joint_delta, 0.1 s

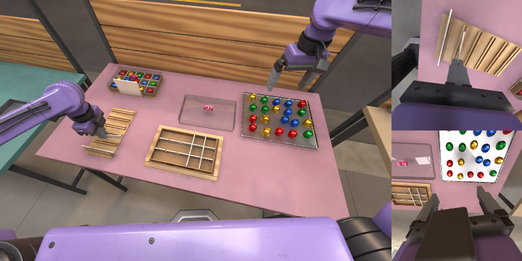R joints 152 44 30 98 -23 -95 56, 502 -304 1104, 0 0 -100, 0 -100 0, 94. L joints 93 77 81 115 -62 -100 -27, 446 343 927, 1 0 -100, 100 -10 1, 2. Torso joints 760. Base. Head -2 58. Camera 118 -2 1461, 53 -2 -85, -3 -100 0

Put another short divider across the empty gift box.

L525466489533514493679498 B500500500
